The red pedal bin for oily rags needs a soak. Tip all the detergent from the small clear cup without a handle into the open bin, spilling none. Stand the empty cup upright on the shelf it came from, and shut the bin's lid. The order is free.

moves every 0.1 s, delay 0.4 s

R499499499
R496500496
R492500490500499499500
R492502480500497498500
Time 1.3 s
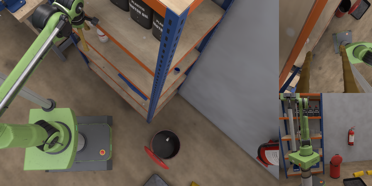C574 R439735381500600500502500400096e358676263

R497505471500495497500
R507508463500492495500
R516511458501489493500
R525513456501487492500
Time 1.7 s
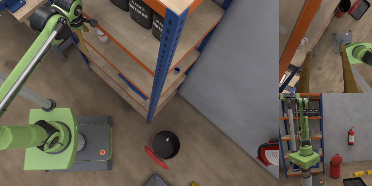C574 R438735378500600500503500400096e356677261

R531514457501487491497
R535514460501486491500
R537514460502486490496
R538514461502486490500
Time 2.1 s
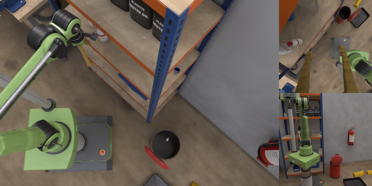C574 R442739361508600502516501401096e347679251

R538514462503486490500
R539515464503486491500
R540515464503486491500
R540514466504486491500
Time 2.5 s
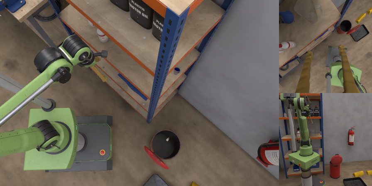C574 R458746344518598509536502407092e334683247

R540514467505486491497
R541515468505486491500
R543516469506485492500
R544516470506485492500
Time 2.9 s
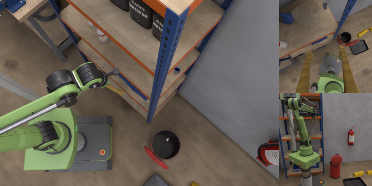C574 R474753328527594520556501417092e325684254

R544516471507485492500
R544516473508485493500
R544517476508484494500
R543518480508484494497
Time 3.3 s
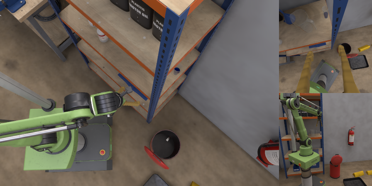C574 R492760314531588535573501431089e327682267

R540517485508485495500
R539516489509486495496
R538516494509486496500
R535516498509486497500
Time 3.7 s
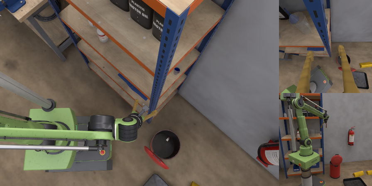C574 R511767303529580553587501450089e348677275

R535517502510487497500
R534517507511487498497
R532517513511487498500
R531518518511486499500
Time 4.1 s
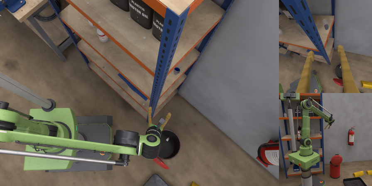C574 R528775299521569569596500470085e378676273

R529518525512486499500
R528519531512487500500
R525519537512487501500
R523519542513487501497
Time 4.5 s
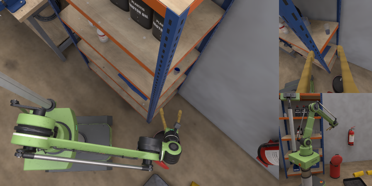C574 R543783303508556582599500490082e406683268

R521520546513488501500
R518519548512488502500
R515516544511490503500
R512514540510492502500
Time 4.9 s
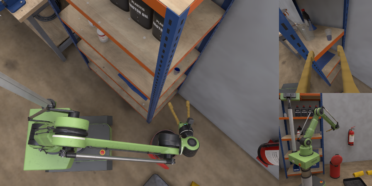C574 R555791317490541591599501510082e433696268

R508510531507494502500
R506507524505495502500
R503503513
R500500505
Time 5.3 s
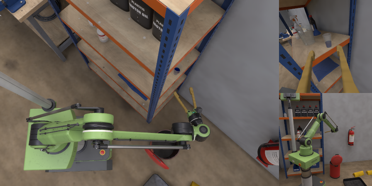C574 R563800336474524593596500527079e454714274

hold
R499498500
hold
hold
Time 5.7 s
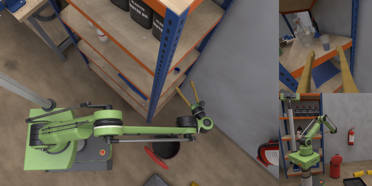C574 R566803345468518593594500533079e462723279

hold
R499497499
hold
hold
hold
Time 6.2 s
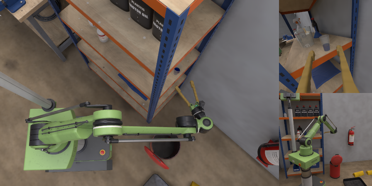C574 R566803345468518593595500532079e462723279

R496500509501500500500
R493501518
R491503526
R490503529500500500497
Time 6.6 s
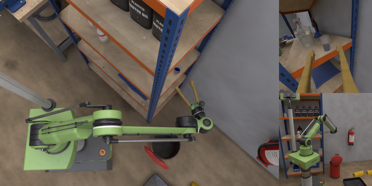C574 R566802344468518593595500532079e462723279

R489503532
R489502531500500499494
R489502528
R490501525500500500500
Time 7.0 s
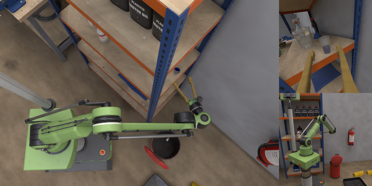C574 R563804353468517593595500532079e462723282

R492500520
R494500515
R496499508
hold
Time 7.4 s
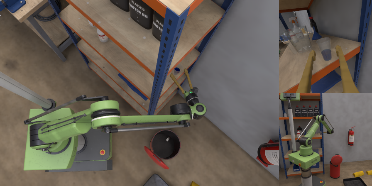C574 R559805366468517593595500533073e460722287

hold
R499499500500500500469
hold
hold
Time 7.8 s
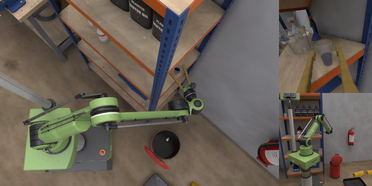C574 R557805371468517593595500533073e459721291

hold
hold
hold
hold
hold
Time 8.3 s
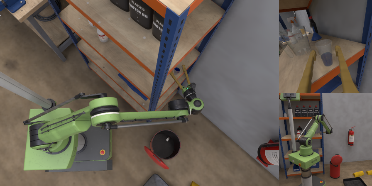C574 R557805371468517593595500533065e459721291

R499498500
R499494500
R499489500
R499486500
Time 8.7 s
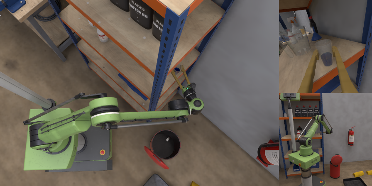C574 R557805371468517593595500533046e459721291

R499485500
R499490500
R499495500
hold
